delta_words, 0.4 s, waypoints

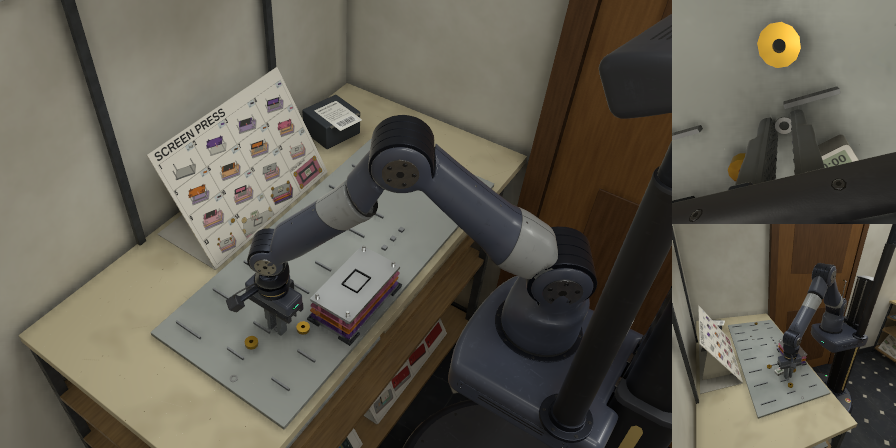R -127 1129 834, 0 100 0, -80 0 60, 15. Base. Camera 1153, 0 71 71, 100 1 0

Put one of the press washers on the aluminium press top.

R right 13 up 31 away 2 tipaway 0 close 2 B500500500
